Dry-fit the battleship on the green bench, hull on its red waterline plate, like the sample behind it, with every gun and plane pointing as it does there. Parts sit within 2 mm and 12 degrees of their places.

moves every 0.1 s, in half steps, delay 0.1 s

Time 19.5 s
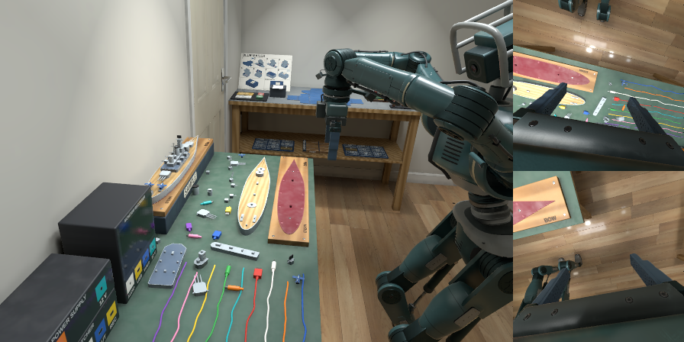C525 R587606651499600500510500600110e662553638 L549586476501600500489500401110e597543419

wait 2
R501500501
R506500502500502500500
R509500505500504500500
R513500506499506501500
R516500506499506501500e517504502
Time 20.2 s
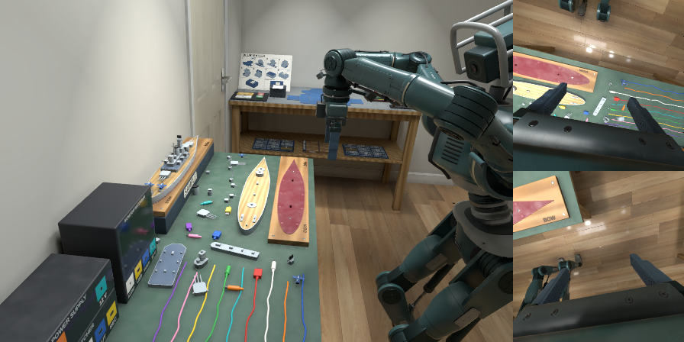C525 R588606652499600500511500599110e662554638 L549586476501600500489500401110e597543419

R519500509497506500500e517502502
R520500507497508500500e520504502
R522504509497508500500e523512504
R523506507497508500500e523514504
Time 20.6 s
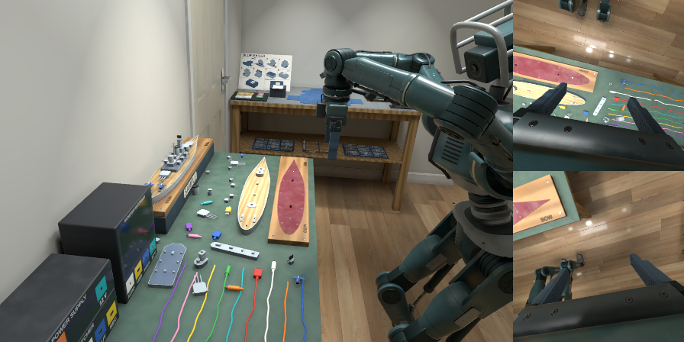C525 R592606654498600499516501599110e666555639 L549586476501600500489500401110e597543419

R524506506496510502500e526514504
R526510504496510502500e527520505
R524512500494510500500e524524506
R521514497493508499500e522526506
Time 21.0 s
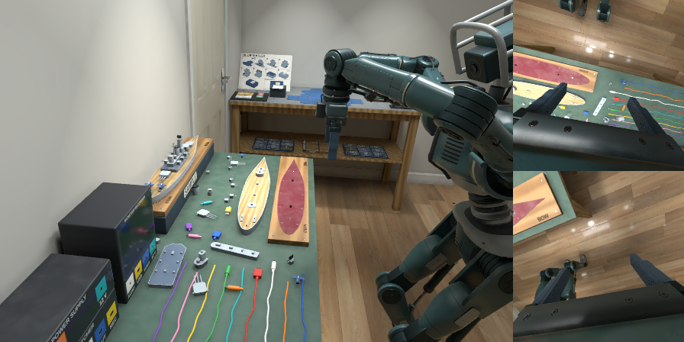C525 R597608655497600496523504597110e672558640 L549586476501600500489500401110e597543419

R519516493492508501500e522528506
R518518489493506502500e517534507
R513520485492506501500e516534506
R506520481492504501500e507536507
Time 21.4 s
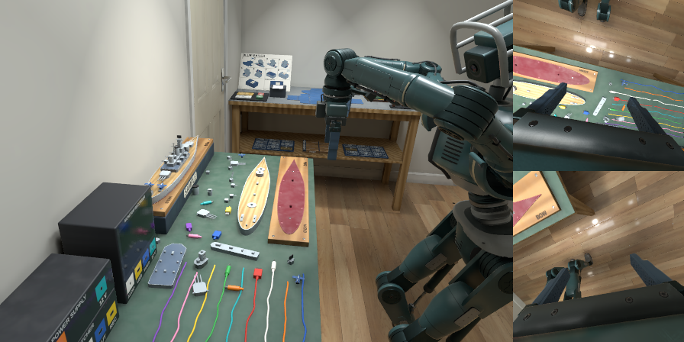C525 R601611654496600491528510595110e676564641 L549586476501600500489500401110e597543419

R501518477492504501500e506534505
R497518473492502501500e500536506
R492516469494500500500e495536506
R488514465494498500500e492536506
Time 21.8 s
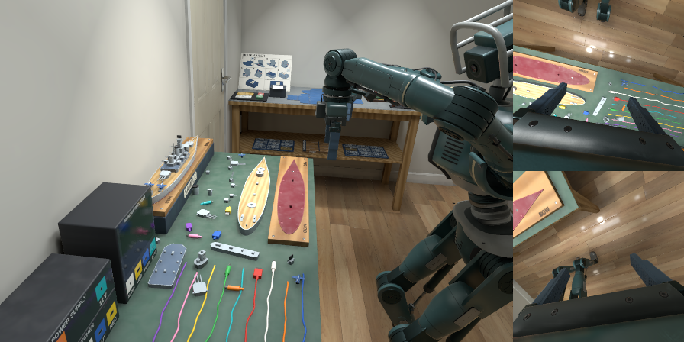C525 R602615649495599485531516594110e677572642 L549586476501600500489500401110e597543419

R485512460494496500500e485528505
R480510456493496499500e482526505
R479506452496494499500e478524504
R478502449496492499500
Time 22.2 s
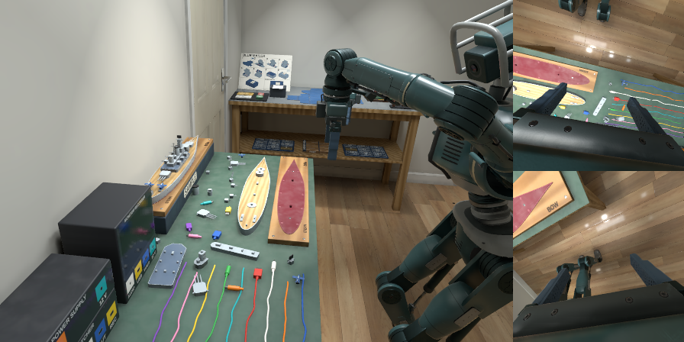C525 R599618641495598481529520594110e675578643 L549586476501600500489500401110e597543419

R478498449499492499500
R477494450499492499500e469514502
R479492452501492499500e467504501 Le500496500
R482488454504492498500e470500500
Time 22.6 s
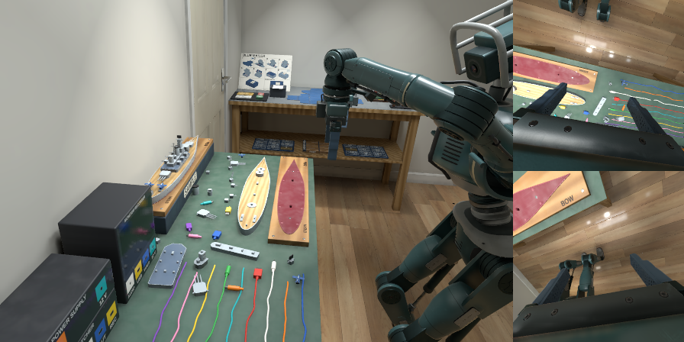C525 R594618631497598479524521595110e668582644 L549586476501600500489500401110e597543419

R482484454507492498500e467494501 Le501500501
R483482459508492499500e467492498
R488480465508492499500e473486497 Le500500503
R490480469508492499500e476486497
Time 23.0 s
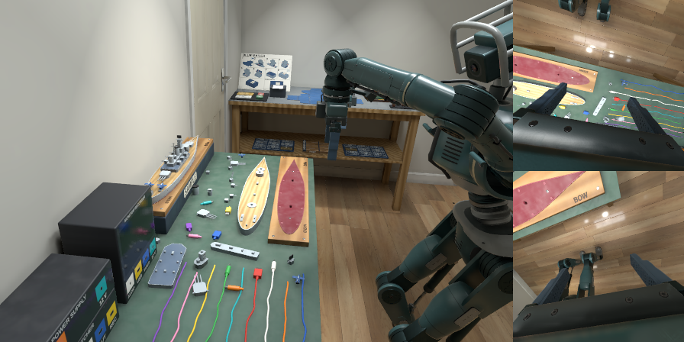C525 R591615622499599483519517597110e662581644 L549586476501600500489500401110e597542419

R491480474510494501500e480482496
R493482478510496501500e481484497
R495482482510498501500e484484497
R498484485508498499500e483482495
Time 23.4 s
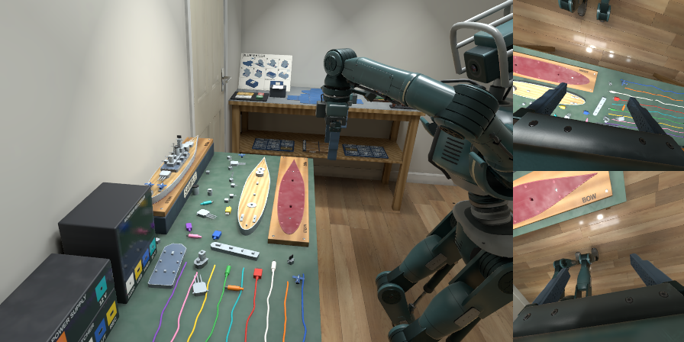C525 R589611616500599490514510598110e657578643 L549586476501600500489500401110e597542419

R498484487508498499500e487482497
R498486490508498499500e491484498
R498488493507498501500e494486498
R500490494506498500500e496490499
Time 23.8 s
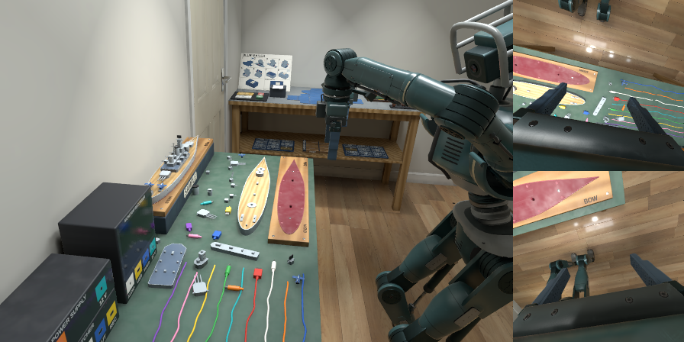C525 R588608613500600496513504599110e655574642 L549586476501600500489500401110e597542419

R501492496504500501500e494492498
R500496497503500500500e500494500
hold
R500500500
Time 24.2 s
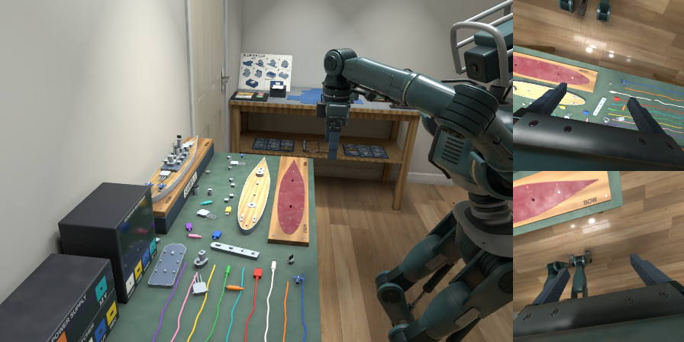C525 R588606612500600500513500599110e654572642 L549586476501600500489500401110e597542419

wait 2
B501500500
B506497500
R500500500 B515492500
B525485500
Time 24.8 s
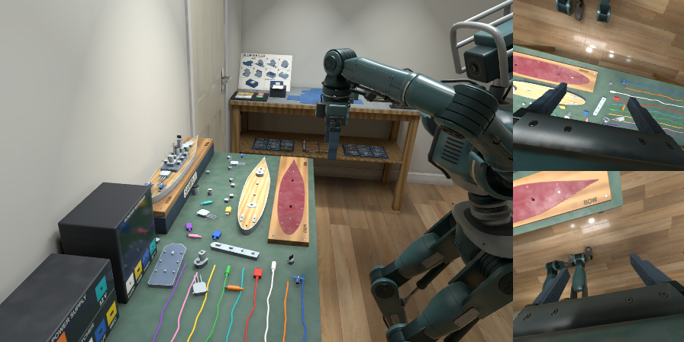C525 R588606612500600500512500599110e653572642 L549586476500600500489500401110e596542419

B535480500
B544476500
B551472500
B556469500
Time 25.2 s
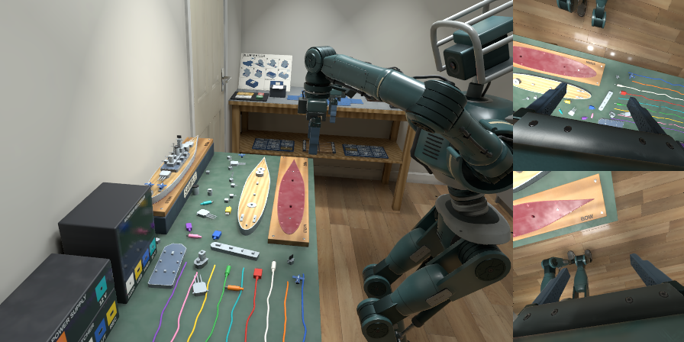C525 R575606621500600500512500599110e640572651 L536586485500600500489500401110e584542428

B559467500
B560467500
B560467500
B557468500
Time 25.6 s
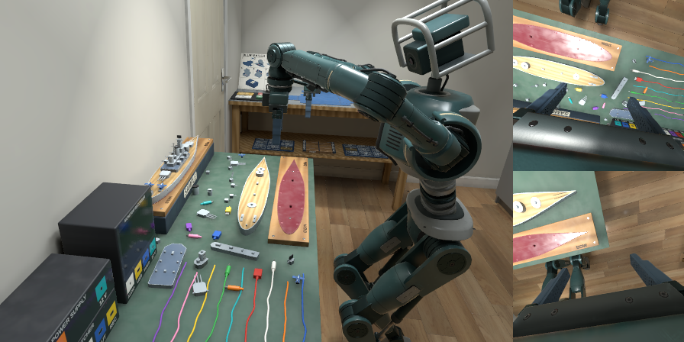C525 R552606637500600500512500599110e618572667 L513586501501600500489500401110e561542444

B553470500
B547474500
B540478500
B531483500
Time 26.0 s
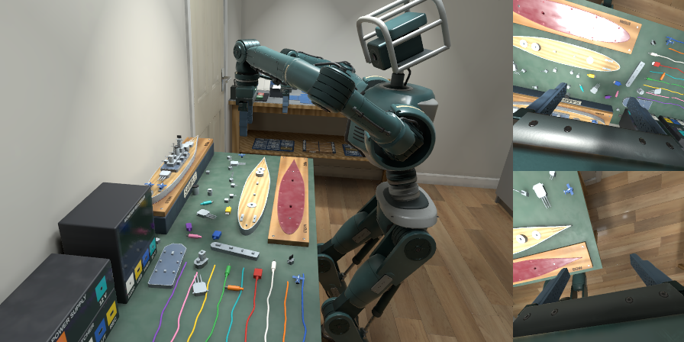C525 R531606652500600499512500599110e597572682 L492586516501600499489500401110e540542459

B521488500
B511494500
hold
hold
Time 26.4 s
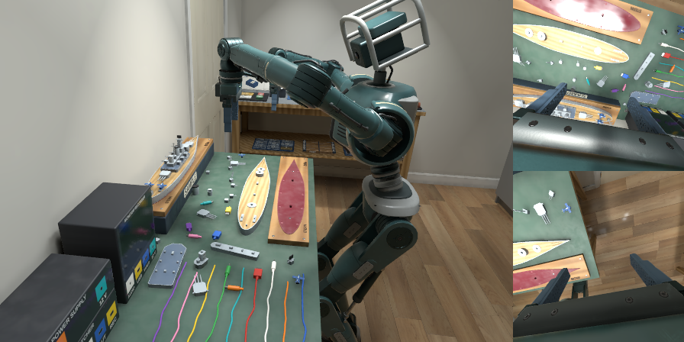C525 R522606659500600499512501599110e587572689 L483586523501600499489500401110e530542466

hold
hold
hold
hold
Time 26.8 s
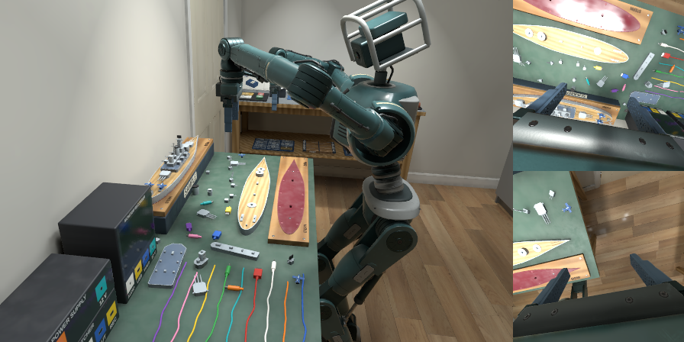C525 R522606658500600500512500599110e588572688 L483586522501600500489500401110e531542465

L501504501500498500500
L508522512500482500500
L516546525500464500500
L523570537500446500500
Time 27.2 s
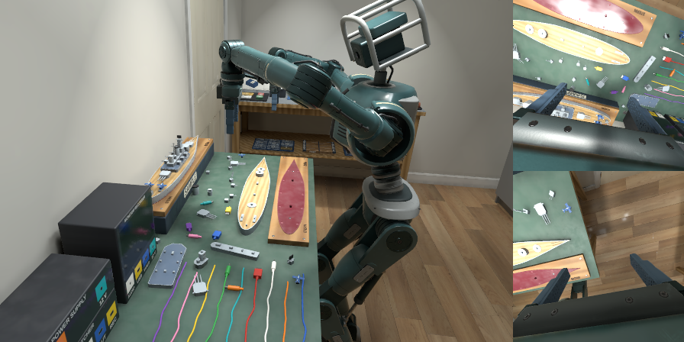C525 R522606659500600500512500599110e587572688 L484589524501600500498500400110e530543465

L527584545500434500500
L531590549500428500500e487502521
L531590549503428500500e486500528
L531588549503428500500
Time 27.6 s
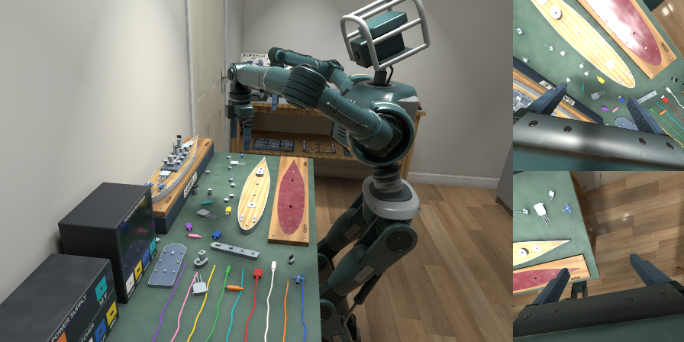C525 R522606659500600500512500599110e587572688 L490606533501600499543499410110e528544468

L531590549500426500500
L531590549500426500500
L530592548500428500500
L530594548503428500500e477510559
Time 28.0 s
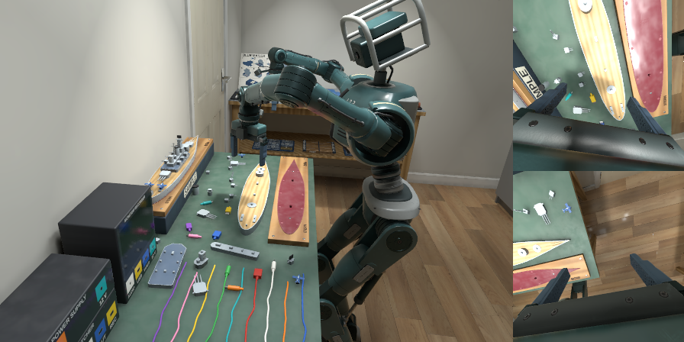C525 R522606659500600500512500599110e587572688 L496625543500600499582499443110e524545476

L528596546501430501500
L525590538500444500500
L517576526500460500500
L506544514
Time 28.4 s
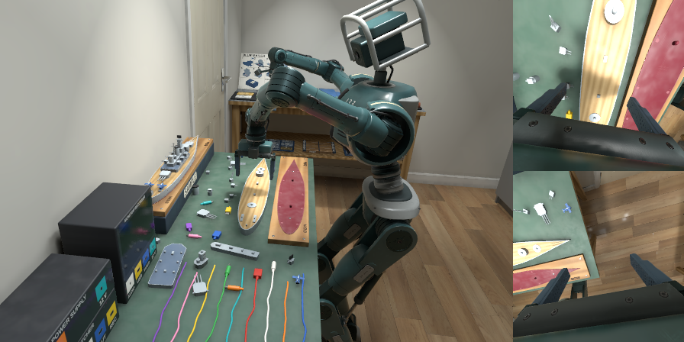C525 R522606659500600500512500599110e587572688 L502645552501600499599499484110e519549489

L502516504501494501500
hold
hold
hold
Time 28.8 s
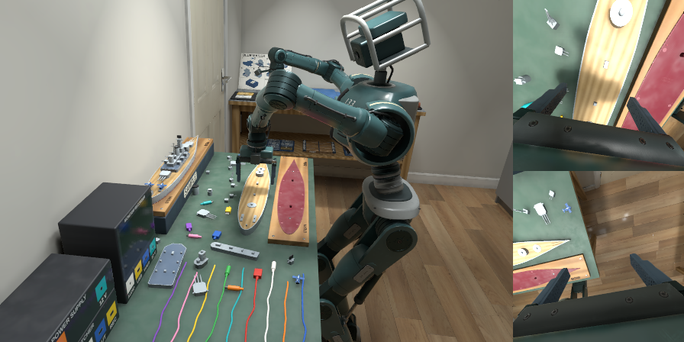C525 R522606659500600500512500599110e587572688 L503648553500600500599500489110e517551492

hold
L500514500
L501530499e490524502
L503544500e484542497
L503550500500502500500
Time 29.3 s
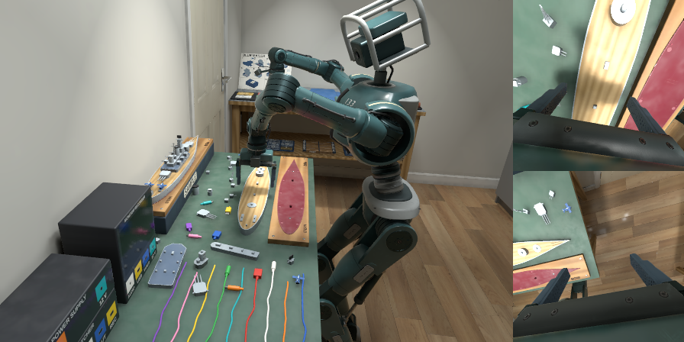C525 R522606659500600500512500599110e587572688 L503652553500600500599500489110e517553492

L501544499
L501530499e492526501
L500516500
hold
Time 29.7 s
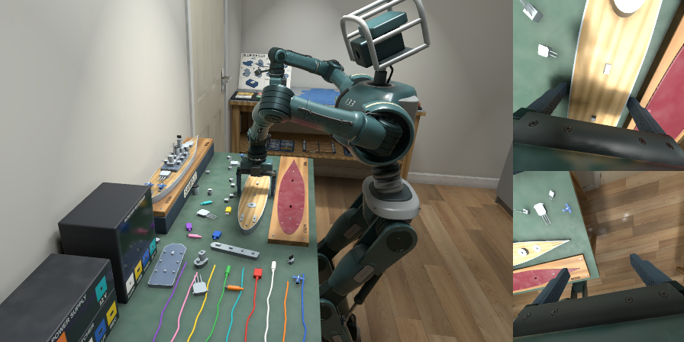C525 R522606659500600500512500599110e587572688 L503660552500600500599500488110e514560492

hold
L501498501500500500480
hold
hold
hold
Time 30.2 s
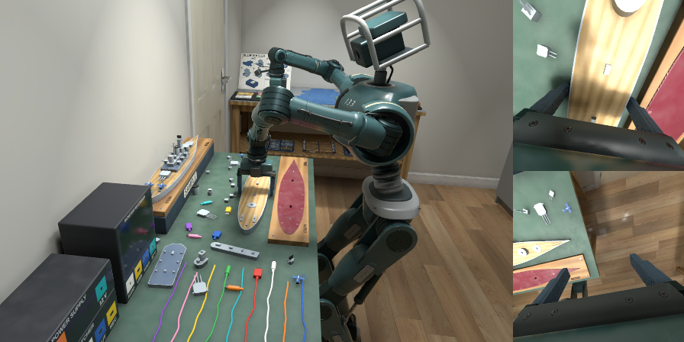C525 R522606659500600500512500599110e587572688 L503660552500600500599500488100e514561492

hold
hold
L500500500500500500495
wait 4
L500472500
L500440500
L500406500
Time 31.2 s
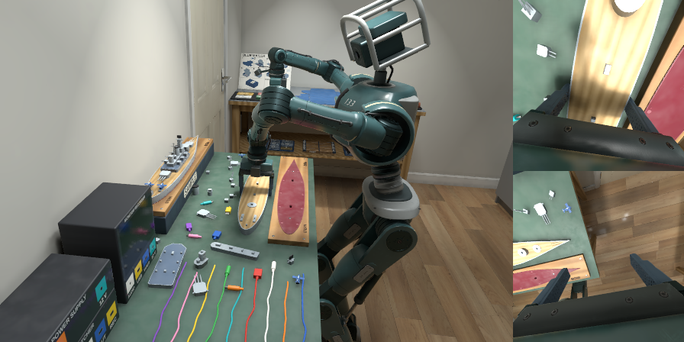C525 R522606659500600500512500599110e587572688 L503659552500600500599500488094e514560492

L508394497
L543422482
L583464469499498499500e528456469
L609492476e523462486
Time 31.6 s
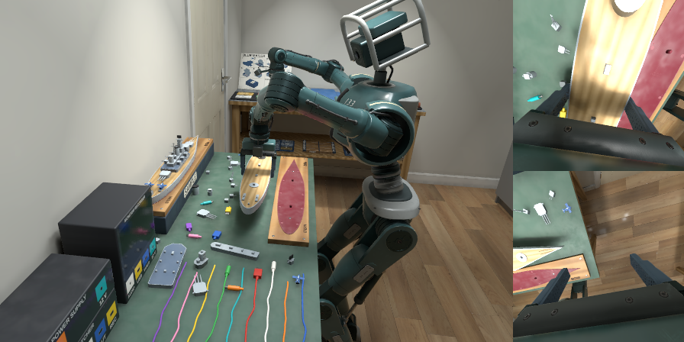C525 R522606659500600500512500599110e587572688 L506640551500600500599500488094e519550485

L616500490501496499500e517468505
L606518503501498499500e505480528
L587534508e496494544
L553552507499502499500e486514549
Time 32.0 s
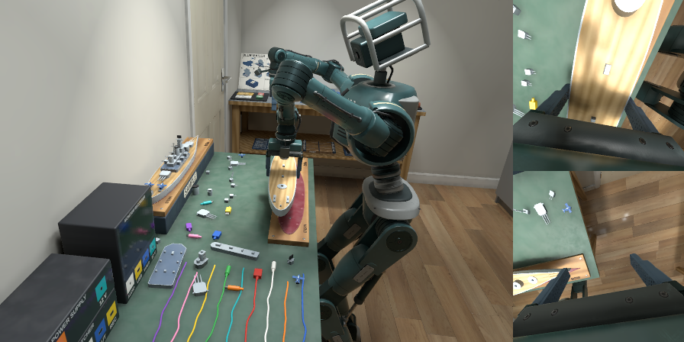C525 R522606659500600500512500599110e587572688 L529640548500600500600500491094e522543486

L521560503e481526539
L503542500
hold
L499500501
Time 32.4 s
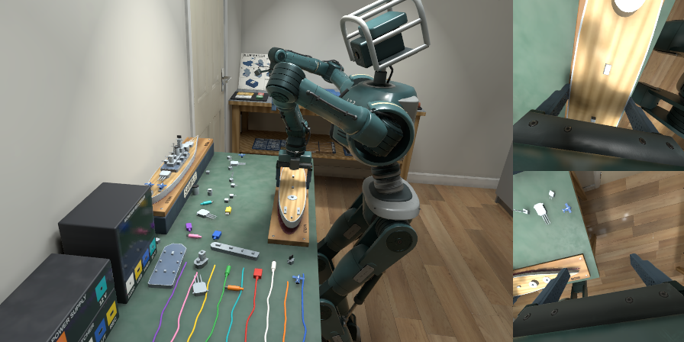C525 R522606659500600500512500599110e587572688 L536651549500600500599500490094e519547494

hold
hold
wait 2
L499504499500502500500
L498510496
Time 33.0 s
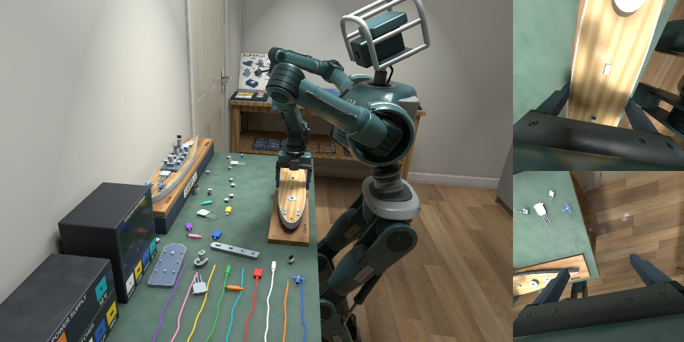C525 R522606659500600500512500599110e587572688 L536651549500600500599500490094e519547494

L498510496500502500500
L499508499
L500508500
L500508500
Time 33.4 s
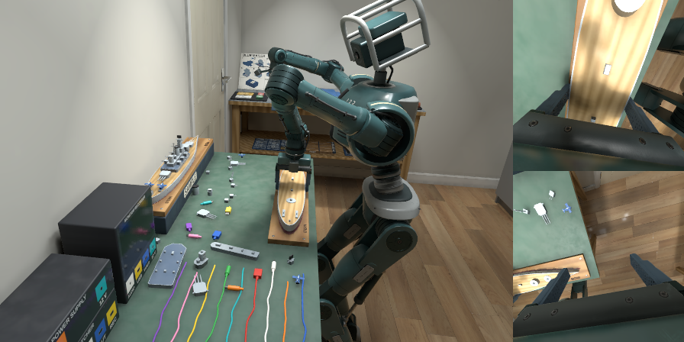C525 R522606659500600500512500599110e587572688 L535653549500600500599500488094e519548494

L500508500
L499508499
L499508499
hold
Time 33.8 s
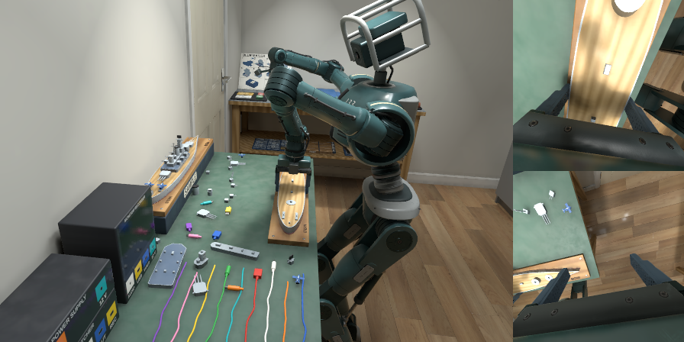C525 R522606659500600500512500599110e587572688 L535655549500600500599500488094e518550495

L499504499
hold
hold
L500500500500500500500
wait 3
